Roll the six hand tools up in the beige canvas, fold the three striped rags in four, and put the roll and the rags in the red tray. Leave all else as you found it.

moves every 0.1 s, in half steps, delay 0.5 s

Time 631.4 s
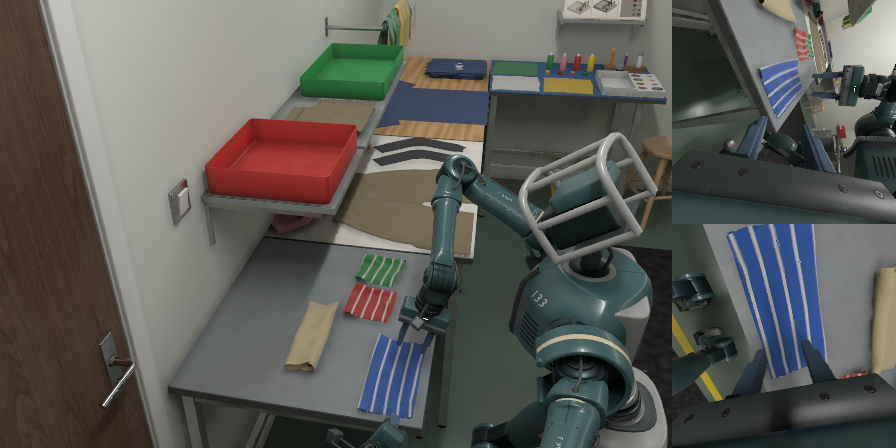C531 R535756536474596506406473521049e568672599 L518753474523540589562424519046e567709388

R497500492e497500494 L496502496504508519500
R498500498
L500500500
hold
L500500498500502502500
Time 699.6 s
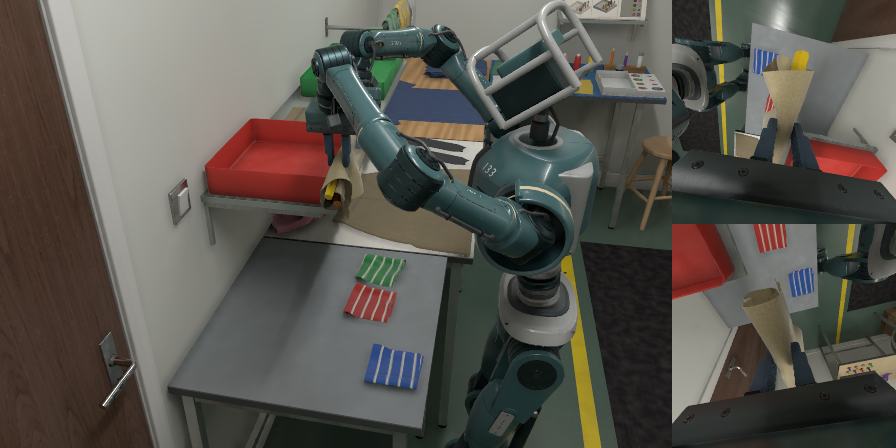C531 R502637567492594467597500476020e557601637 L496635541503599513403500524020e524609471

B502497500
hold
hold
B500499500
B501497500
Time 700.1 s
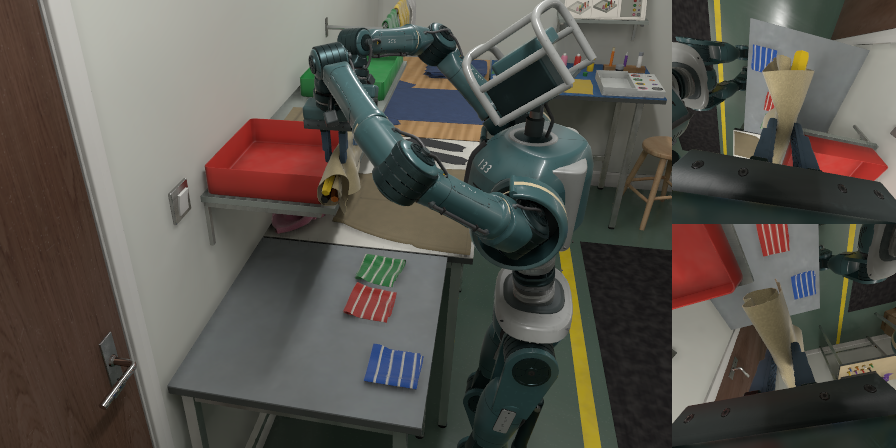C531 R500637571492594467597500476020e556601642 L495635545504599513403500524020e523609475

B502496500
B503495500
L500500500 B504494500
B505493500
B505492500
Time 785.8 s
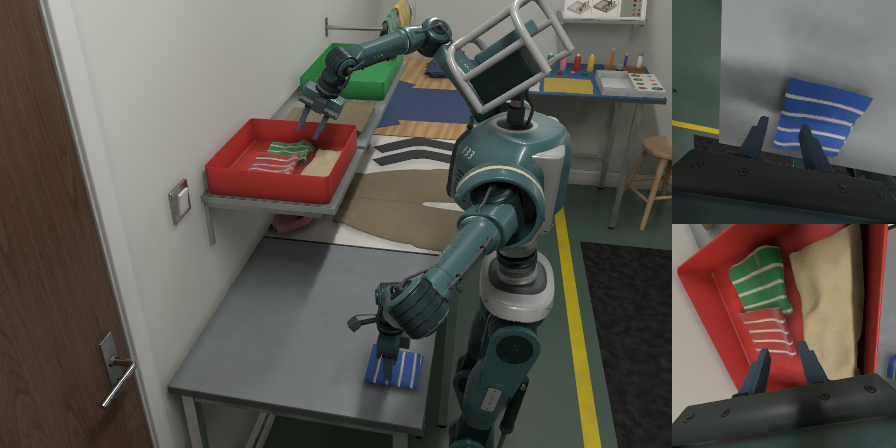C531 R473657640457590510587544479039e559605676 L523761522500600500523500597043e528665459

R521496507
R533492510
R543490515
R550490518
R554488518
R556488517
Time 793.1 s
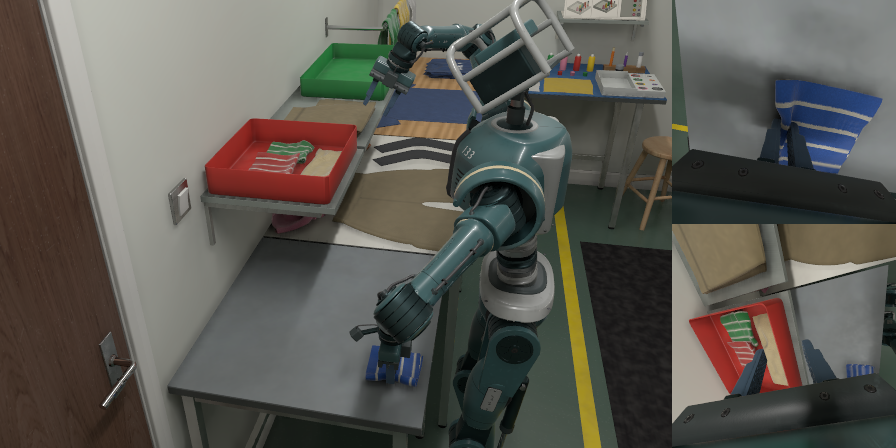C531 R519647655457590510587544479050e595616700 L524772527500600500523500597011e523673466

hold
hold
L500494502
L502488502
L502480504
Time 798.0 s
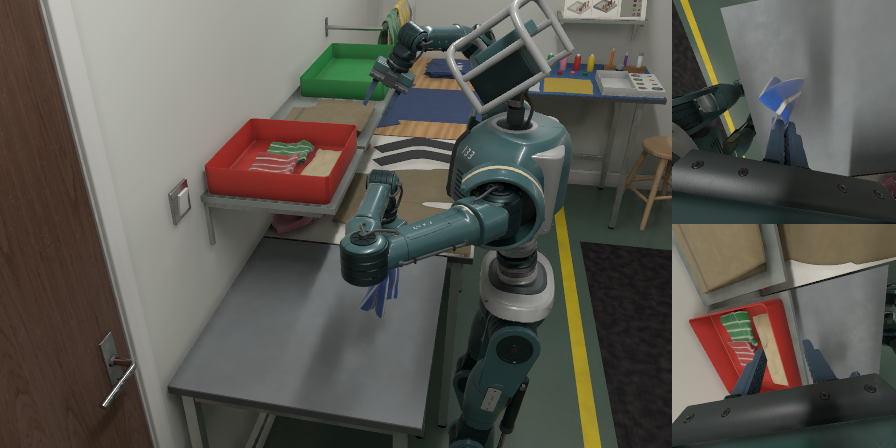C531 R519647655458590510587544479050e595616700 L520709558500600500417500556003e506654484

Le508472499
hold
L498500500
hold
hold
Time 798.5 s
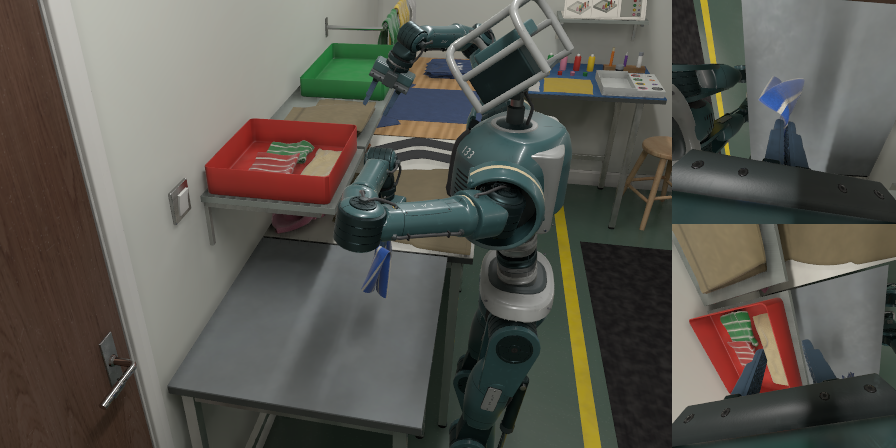C531 R519647655458590510587544479050e595616700 L519699563500600500407500538003e505637489

hold
hold
hold
hold
hold
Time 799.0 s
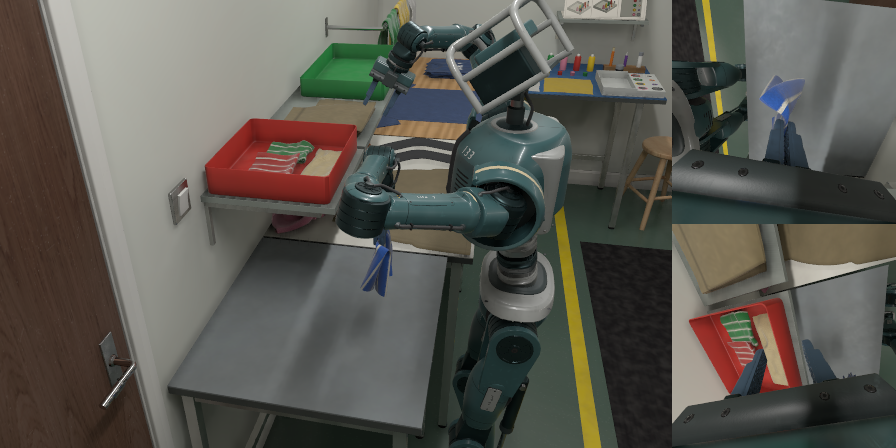C531 R519647655458590510587544479050e595616700 L519698563501600500407501537003e506633489

hold
hold
hold
hold
hold
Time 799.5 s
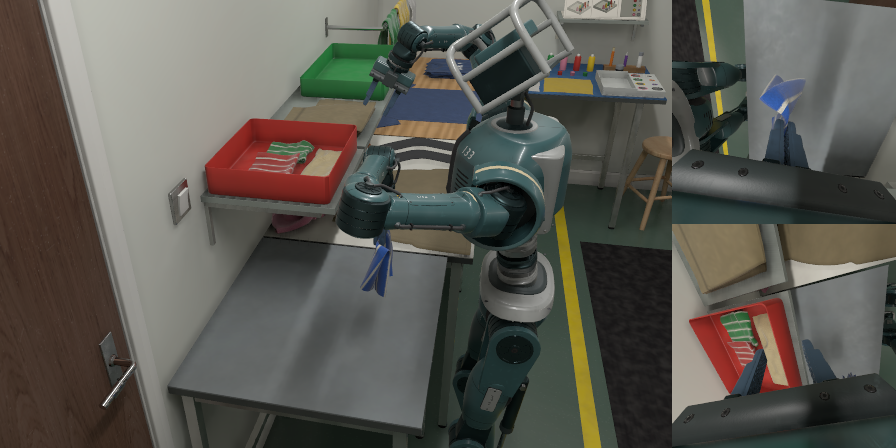C531 R519647655458590510587544479050e595616700 L519698563501600500407501537003e506634489

hold
hold
hold
hold
hold
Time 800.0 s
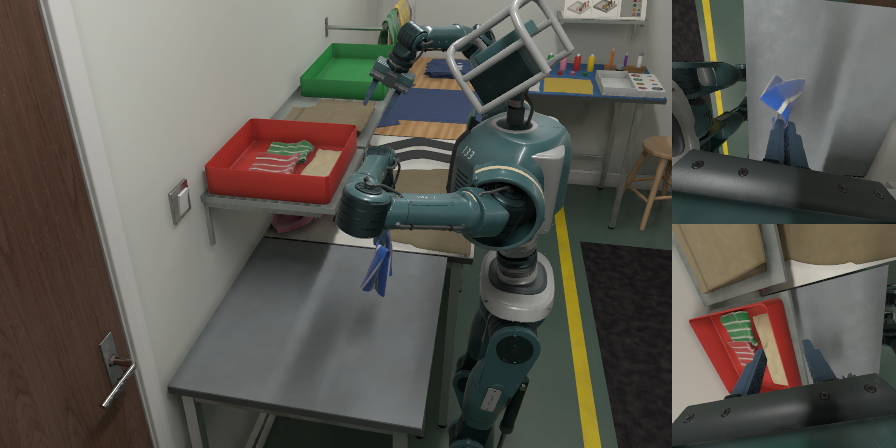C531 R519647655458590510587544479050e595616700 L519698563501600500407501537003e506634489

hold
hold
hold
L500490504502498502500
L497478512502498504500e505472511
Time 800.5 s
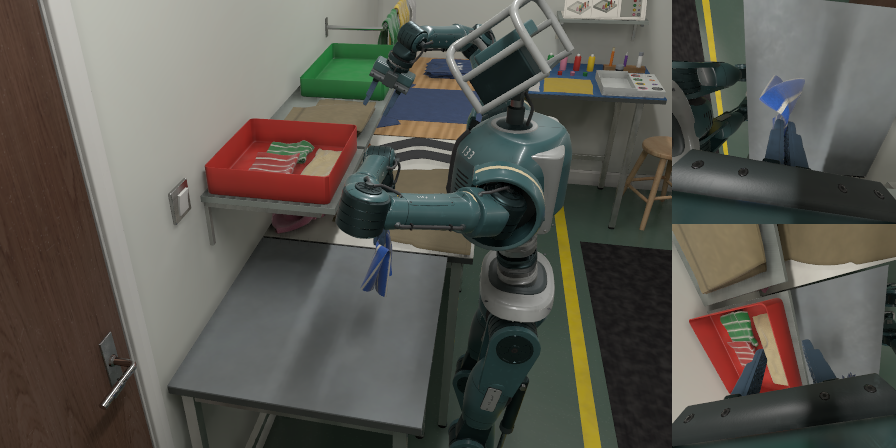C531 R519647655458590510587544479050e595616700 L519698563501600500407501537003e506634489

L496464518501498506500e512444521
L493454523501496508500e517430524
L493446527503496508500e521432525
L493442529503496508500e521440525
L492442531503496508500e521446525
L492442531503496508500e522452523
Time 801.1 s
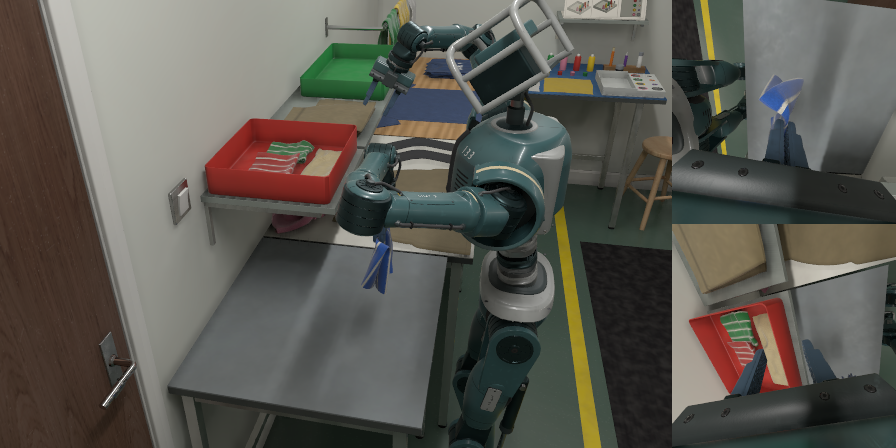C531 R519647655458590510587544479050e595616700 L519696564499600501407499536003e507631490

L493440529503496510500e522458523
L493438529503496510500e522462523
L491438529503496508500e520466522
L491440527503498508500
L489440527503498512500
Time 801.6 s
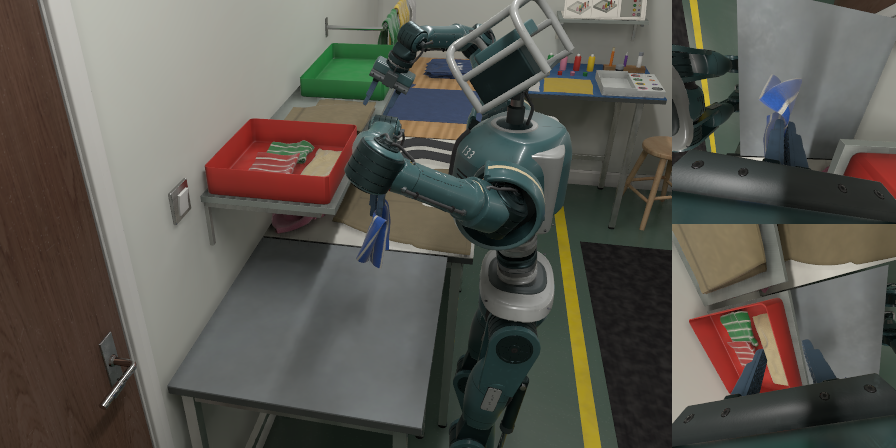C531 R519647655458590510587544479050e595616700 L517681571491600503406491533003e512614496

L489438527504496515500
L489438527505496513500
L489440527505496513500
L487440527505496513500
L487438525505498513500
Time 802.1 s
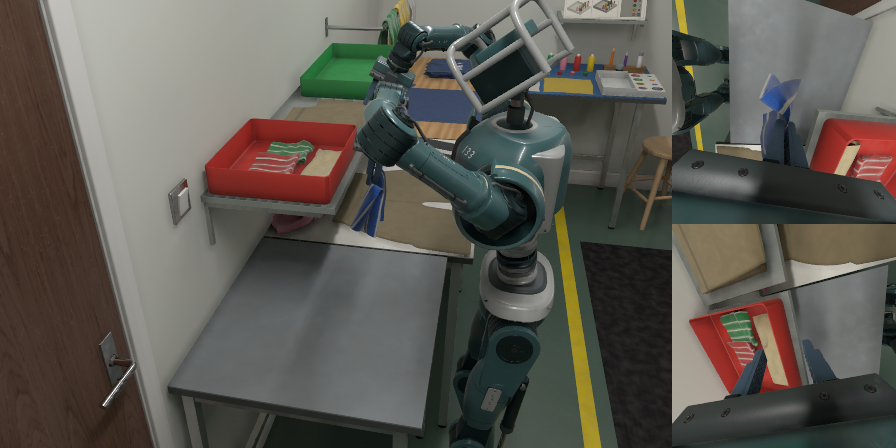C531 R519647655458590510587544479050e595616700 L515665579482598505406482529003e518603502

L487438525505498513500
L487438527503496512500
L485440528504496515500
L479446528504498515500
L465462528503498512500
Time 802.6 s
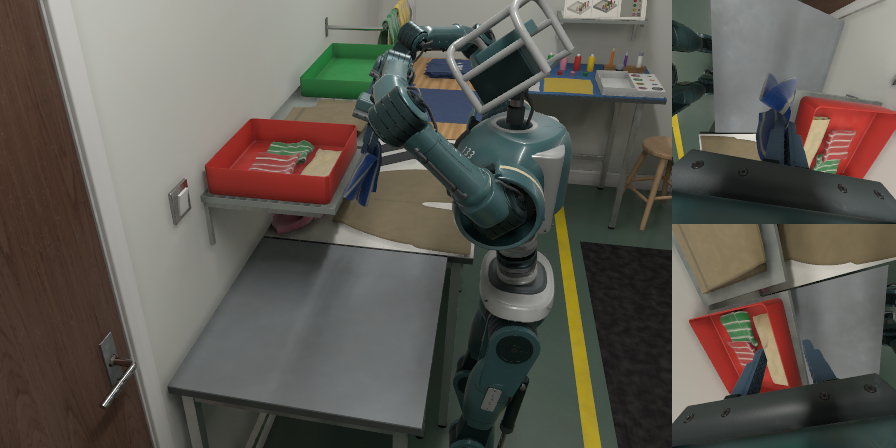C531 R519647655458590510587544479050e595616700 L511648587470595507408469525003e523597508

L448478528503498508500
L440490529503500506500
L438498529501500508500
L438502527501500508500
L440502527501500506500
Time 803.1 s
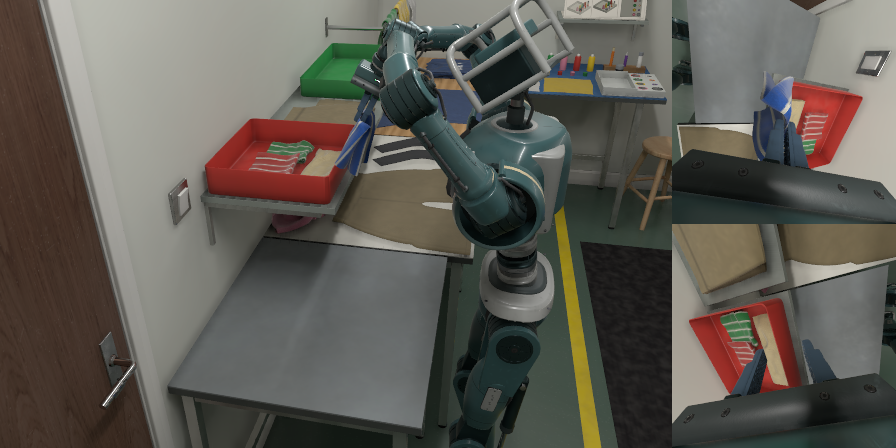C531 R519647655458590510587544479050e595616700 L507631594458590510412457521003e528591514

L438500527503500506500
L436502527503500508500
L436504527501500508500
L439506525501500506500
L439512521501500506500
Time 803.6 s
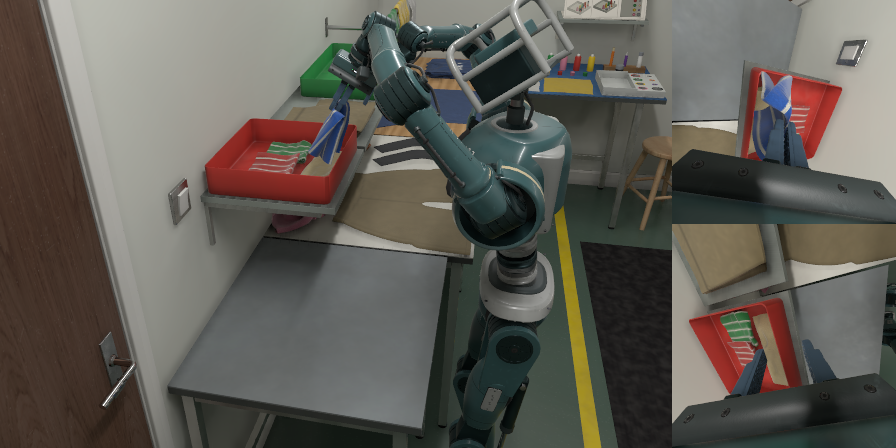C531 R519647655458590510587544479050e595616700 L492628602452587511415451520003e525593522

L438518517501500508500
L436522515503500508500
L440522515503500508500
L440522513501500506500
L440522513501500506500
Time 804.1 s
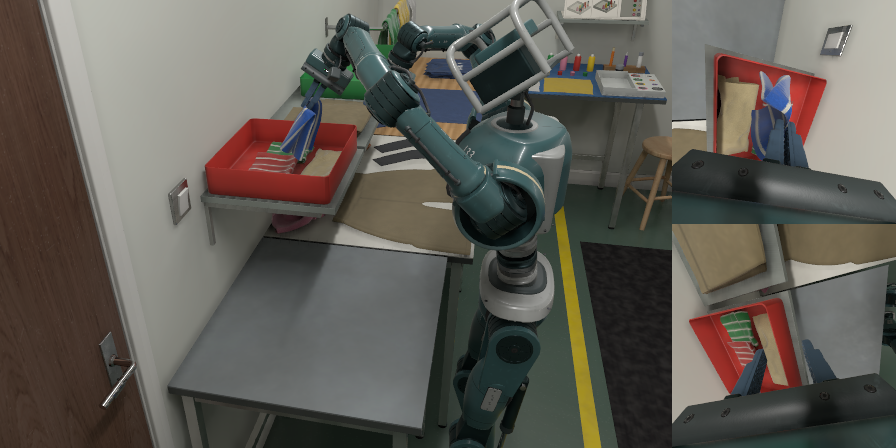C531 R519647655457590510587544479050e595616700 L474629610447584512418446519003e521598531

L442522513501500506500
L450518510501500506500
L463514508501500506500
L475510505
L487504505
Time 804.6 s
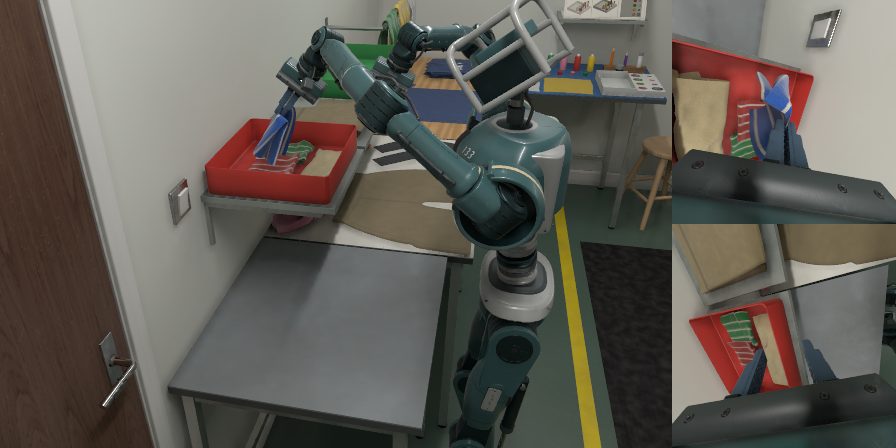C531 R519647655457590510587544479050e595616700 L457635614442580514422441518003e516605538

hold
hold
hold
hold
hold
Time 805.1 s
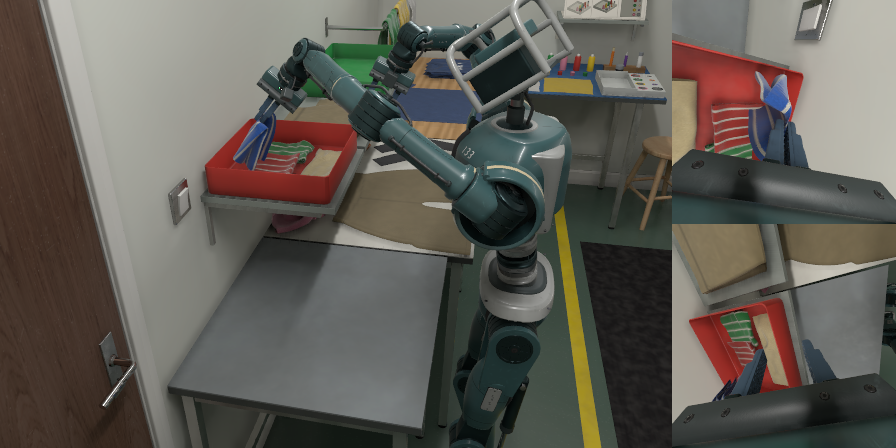C531 R519647655458590510587544479050e595616700 L445639617439578514424437518003e514611544

hold
hold
hold
hold
hold
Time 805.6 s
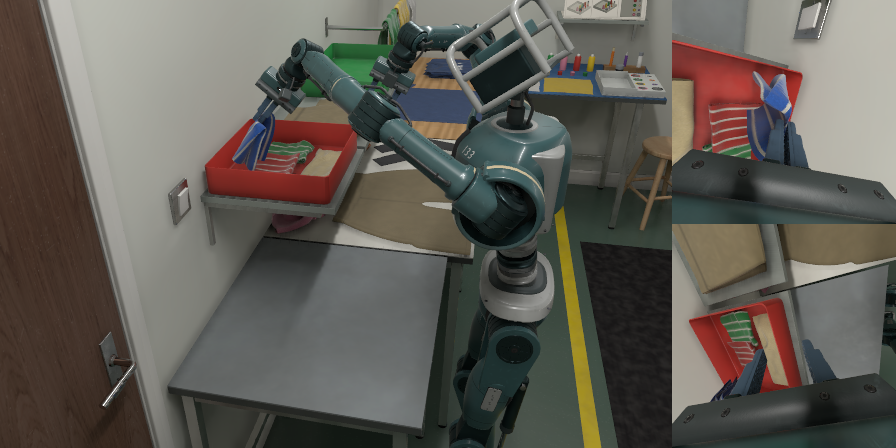C531 R519647655458590510587544479050e595616700 L445639617439578514425437518003e514611544

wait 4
L496504502
L492508503
L487514505500500502500
L485516506
L483518506502500502500
L479520508
L479520508500500502500
L479520508
L481518508
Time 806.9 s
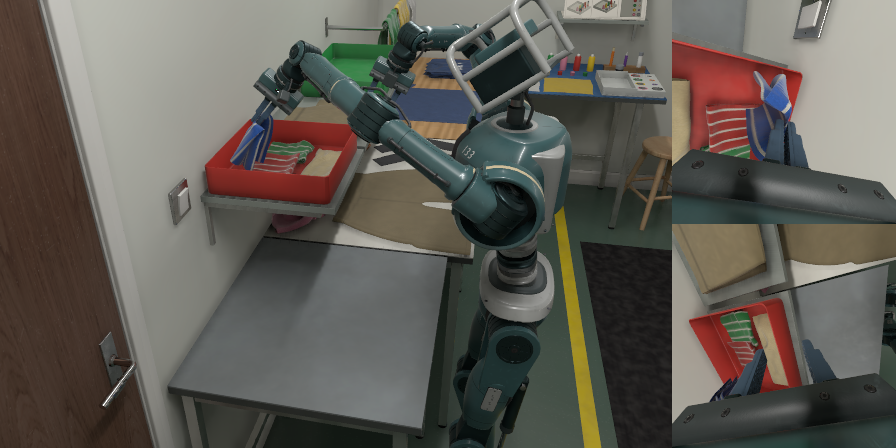C531 R519647655458590510587544479050e595616700 L443641618438577514425436518003e513612545

L481520506502502502500
L481520506
L481522506500500502500
L489526505
L498528502500500500500
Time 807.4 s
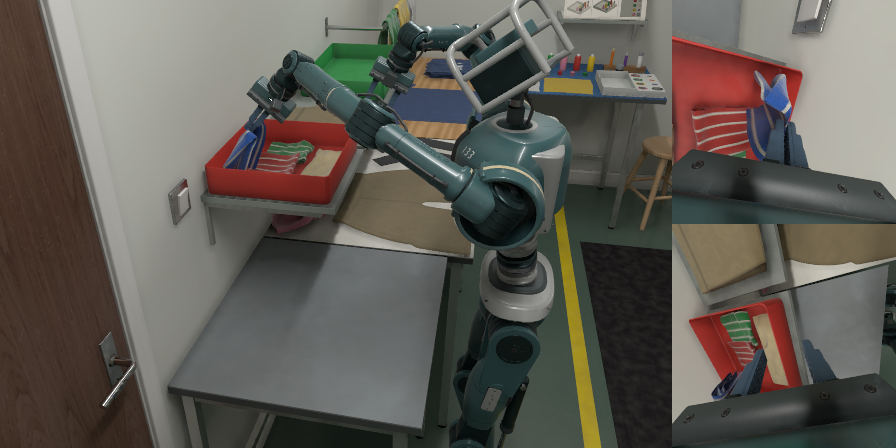C531 R519647655458590510587544479050e595616700 L438646620437576515426435517003e512617549

L504528498500500496500
L508526497498500496500
L514526498498500496500
L519524496499500494500
L521522494499500494500
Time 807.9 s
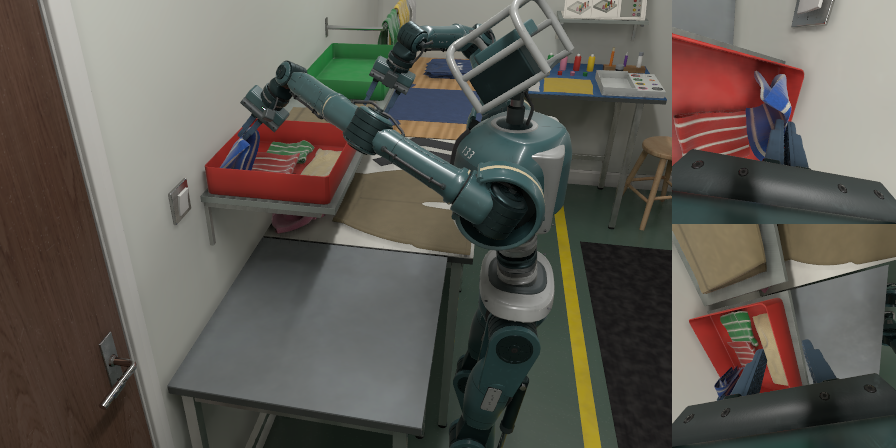C531 R519647655458590510587544479050e595616700 L433652621436576515427434518003e511622552

L521522494499500494500
L521522496499500494500
L521522496e499492488
L523522495498500496500e501490488
L523520495499500494500
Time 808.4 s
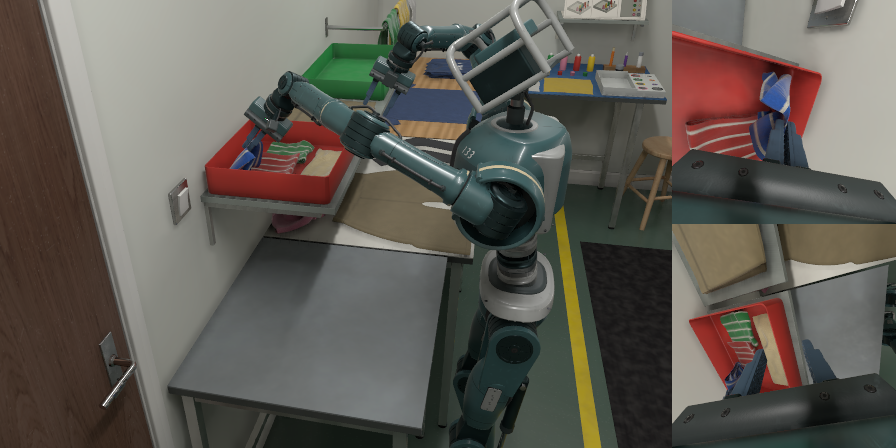C531 R519647655458590510587544479050e595616700 L436660621439578515424438518003e509623549

L523520495499500494500
L521520494499500494500
L521522494499500494500
L523522495
L523522495498500496500
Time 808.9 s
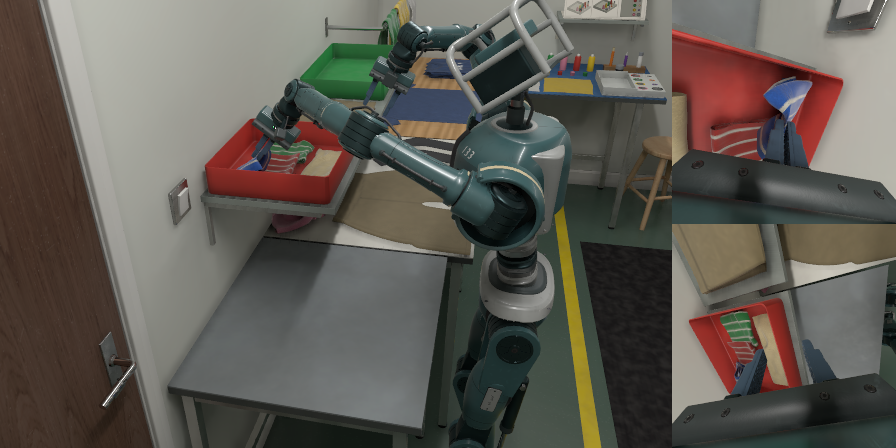C531 R519647655458590510587544479050e595616700 L442666619443581514421441519003e508621545

L523520495499500494500
L523522497499500494500
L521520496498500496500
L519520494498500496500
L517516494498500496500
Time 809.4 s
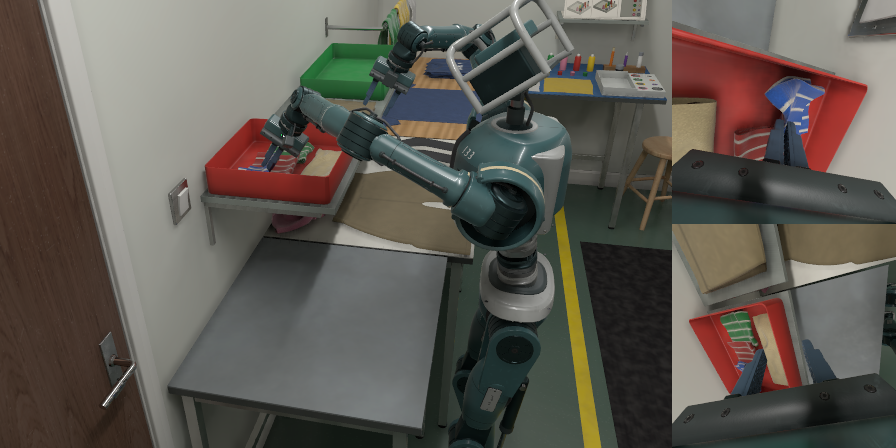C531 R519647655458590510587544479050e595616700 L448672618447584513418446519003e507621542

L514512498
L510510499500500498500
L504504498500500498500
hold
hold
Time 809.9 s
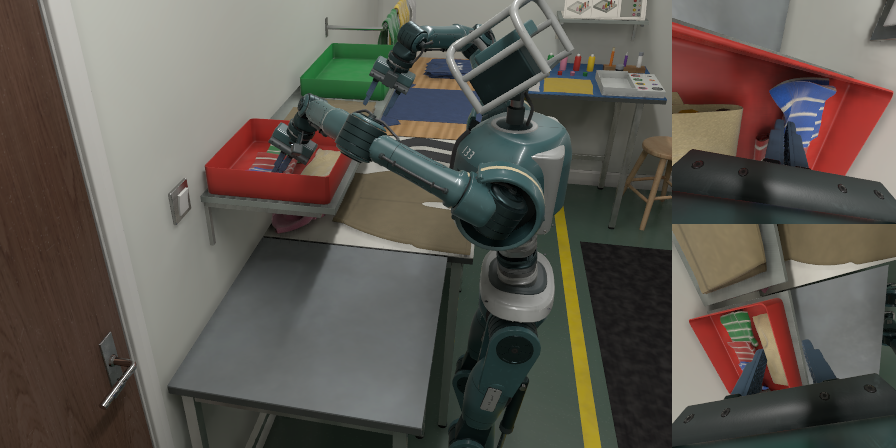C531 R519647655458590510587544479050e595616700 L454678616451586512416450520003e507621540

hold
L502500500500500500503
L504500500500500500507
hold
L504498498500500500511
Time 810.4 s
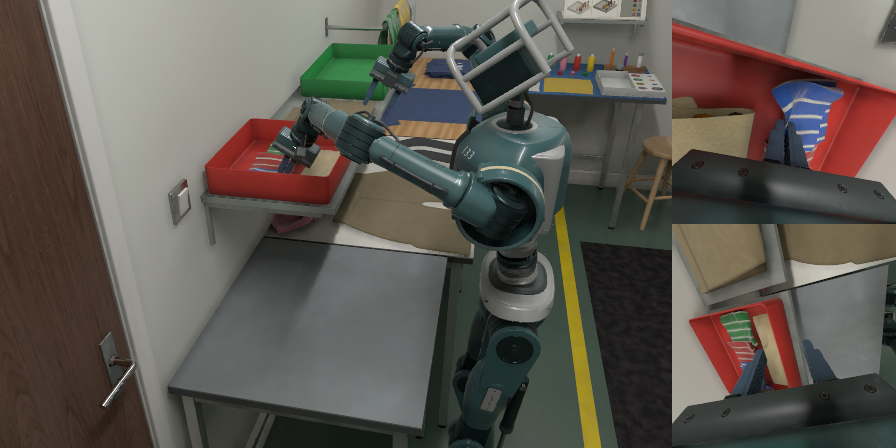C531 R519647655458590510587544479050e595616700 L456680616453587512415451520003e507621539

L506498499
L506498499500500500509
L504498498
L504500498
hold
L500500500
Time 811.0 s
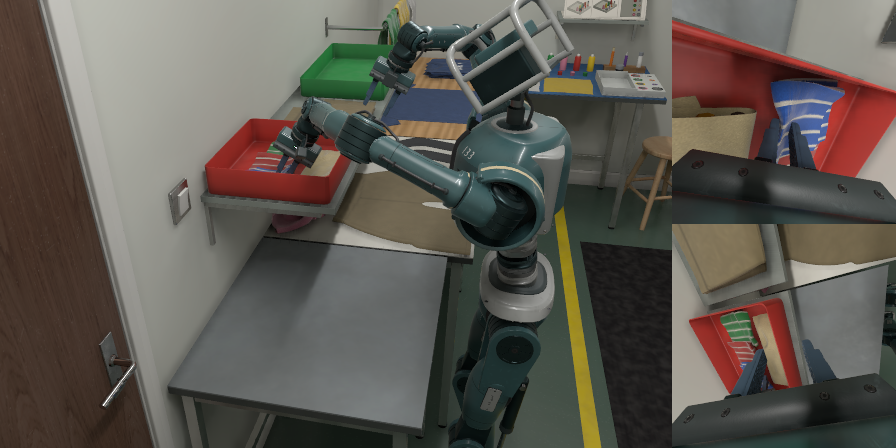C531 R519647655458590510587544479050e595616700 L457679616453587512415451520019e507620539

hold
hold
hold
L502494500
L506486499500500500503
